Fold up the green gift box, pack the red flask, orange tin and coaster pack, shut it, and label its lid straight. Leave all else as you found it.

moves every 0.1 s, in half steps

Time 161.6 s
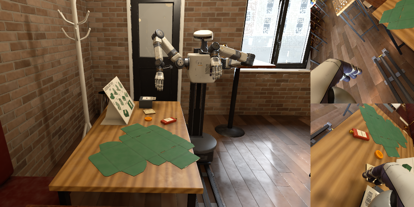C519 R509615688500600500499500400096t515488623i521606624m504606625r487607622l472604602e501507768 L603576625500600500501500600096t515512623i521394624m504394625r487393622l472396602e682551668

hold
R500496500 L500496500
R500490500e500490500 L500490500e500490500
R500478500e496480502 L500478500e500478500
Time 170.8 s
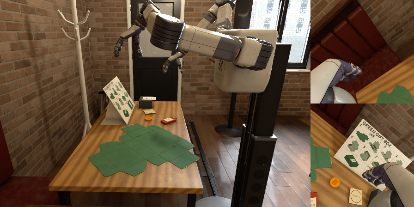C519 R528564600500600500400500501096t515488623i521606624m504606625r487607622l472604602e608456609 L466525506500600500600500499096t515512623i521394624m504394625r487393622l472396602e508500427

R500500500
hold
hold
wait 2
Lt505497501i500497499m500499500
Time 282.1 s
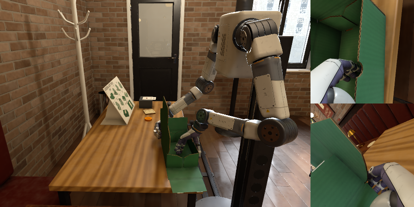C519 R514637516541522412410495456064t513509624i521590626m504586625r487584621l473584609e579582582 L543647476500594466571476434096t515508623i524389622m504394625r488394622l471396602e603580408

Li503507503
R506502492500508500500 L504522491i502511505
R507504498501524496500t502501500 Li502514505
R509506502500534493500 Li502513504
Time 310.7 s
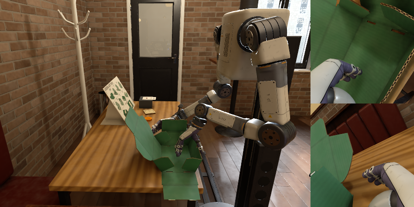C519 R509640525487529405401488510096t515488623i521606624m504606626r487607622l472604602e603583563 L542642471518593469592473471096t515512623i521395625m504393625r488394622l471396602e606584413

hold
L501502498
hold
hold
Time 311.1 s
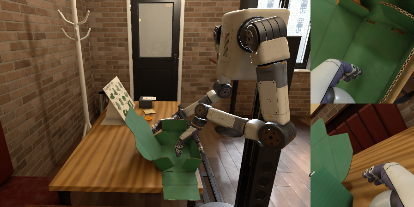C519 R509640525487529405401488510096t515488623i521606624m504606626r487607622l472604602e603583563 L542642471518593469592473471096t515512623i521395625m504393625r488394622l471396602e606584413

hold
hold
hold
hold
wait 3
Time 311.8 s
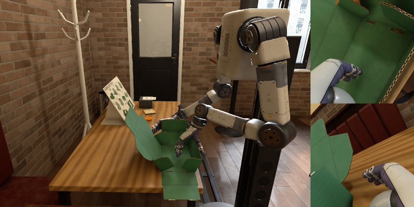C519 R509640525487529405401488510096t515488623i521606624m504606626r487607622l472604602e603583563 L543642471518593469592473471096t515512623i521395625m504393625r488394622l471396602e606584413

L502508494498500499500
L503518490498500496500
L503524490
L499526494498502499500
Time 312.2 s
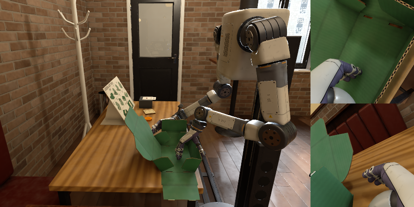C519 R509640525487529405401488510096t515488623i521606624m504606626r487607622l472604602e603583563 L543645470520593468591471471096t515513622i521395625m504393625r488394622l471396602e606584412

L500528497
R496500499500498497500 L500528497500502500500t501498501
R474500488496488489500 L499528492498512496500i502496499
R452498477491478481500 L495526484496526495500t501497501i503495498m501500500
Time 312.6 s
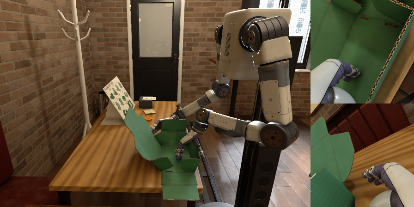C519 R507640523493527404400492505096t515488623i521606624m504606626r487607622l472604602e600583564 L543647470514594468590475465096t515514622i517398625m503394625r488394622l471396602e606584411

R444498471491472476500 L493524480496532492500t500496501i504494498
R451500472493472475500 L491524478494534491500i504493498m502499500
R463498470492472477500 L492524477493534490500i505492498
R473498470494470478500 L492524477493534490500i505490497
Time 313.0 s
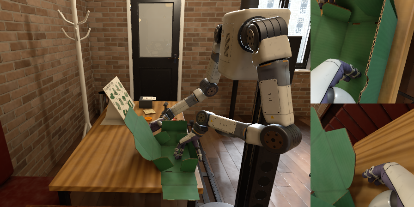C519 R500639517517520404402509484096t514488623i521606624m504606626r487607622l472604602e582582568 L541647467504594466579476444096t516511623i517398625m504394625r488394622l471396602e602582402

R480498463495470476500t501500500 L490522480493532490500i508490497
R487498460498474476500 L489522482492530491500t499500499i507490496
R493500472499484484500 L492522487492520491500i508490496
Lt499499500i508490496
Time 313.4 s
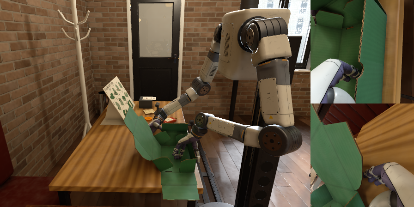C519 R498638511535515407407521469096t514487623i521606624m504606626r487607622l472604602e570580566 L539647465497594465568476431096t516510622i518397625m505395625r488394622l471396602e598580395

Lt500496501i509490496
Li509489496m499498500
Rt502501500 Lt500497501i510489496
hold
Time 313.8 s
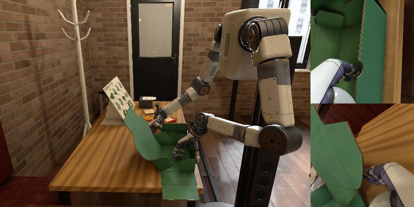C519 R499638511535515407407521469096t515488623i521606624m504606626r487607622l472604602e569580566 L539647465498594465568476431096t516507624i519395625m504393625r488394622l471396602e598580395

R494502501 Lm499500500
R492504501 Li510490496m500501500
hold
Li511489495
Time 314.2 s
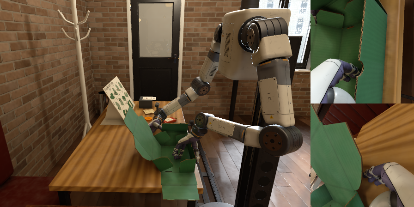C519 R498638511535515407407521469096t516487622i521606624m504606626r487607622l472604602e569580566 L539647465498594465568476431096t516507624i520395624m504393625r488394622l471396602e598580395

R497502500t500502500 Lt499500499
Lt499501499
Rt500503500 Lt499500500i511489495
Rt500503501
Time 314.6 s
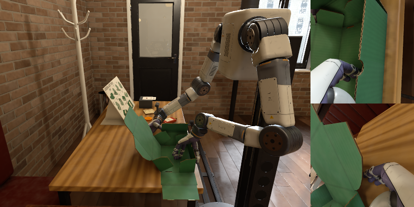C519 R498638511535515407407521469096t516489622i521606624m504606626r487607622l472604602e569580566 L539647464498594465568476431096t515508623i521395624m504394625r488394622l471396602e598580395

Rt500503501
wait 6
Lt501500500
hold
Li511488495
